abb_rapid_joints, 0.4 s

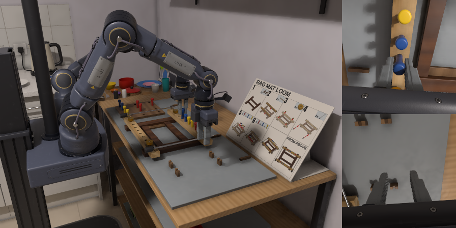R joints 17 24 -2 93 -22 58 -7, 460 -380 153, 0 0 -100, 0 -100 0, 35. L joints -7 62 25 66 -44 70 -47, 573 19 94, 0 0 -100, -100 1 0, 17. Torso joints 514. Base. Camera -33 -1215 645, 37 85 -38, 91 -41 -1
T_ROB_R: MoveAbsJ [16.5,24.2,-1.7,92.9,-21.8,58.1,-7.3], vmax, fine, tool0;
T_ROB_R: g_MoveTo 34.6;
T_ROB_L: MoveAbsJ [-7.2,62.2,25.5,66.4,-44.3,69.6,-47.4], vmax, fine, tool0;
T_ROB_L: g_MoveTo 16.7;
Set_torso [514.3];
Set_base [0.0,0.0,0.0];

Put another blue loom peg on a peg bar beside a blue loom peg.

T_ROB_L: MoveAbsJ [-7.1,62.7,25.3,66.5,-44.5,68.9,-47.2], vmax, fine, tool0;
T_ROB_L: g_MoveTo 12.6;
Set_base [0.1,0.0,0.0];
